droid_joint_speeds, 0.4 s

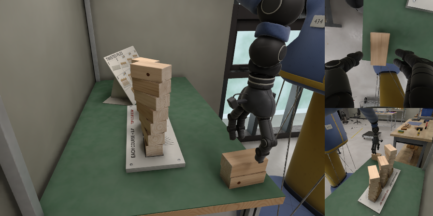R joints 110 2 -117 113 -59 10 -66, 570 151 137, -1 0 -100, -9 -100 1, 86, tips 0 -55 177, 15 53 178, -15 53 178. Torso joints 646. Base. Camera 961 539 486, -29 -86 -43, -95 32 0

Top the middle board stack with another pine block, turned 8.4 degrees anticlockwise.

[0.00, 0.00, 0.00, 0.00, 0.00, -0.01, -0.01, 0.45, 0.000, 0.006, 0.000, 0.000, -0.003, 0.000, 0.000, -0.007, 0.000, 0.000, 0.000, 0.000, 0.000]
